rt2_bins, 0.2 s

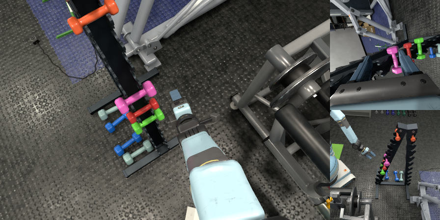R 444 -600 912, 39 -69 -61, -37 49 -79, 68. Camera 357 -294 1739, 14 -31 -94, -97 -22 -7

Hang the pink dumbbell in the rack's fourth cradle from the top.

0 151 130 98 113 114 140 80
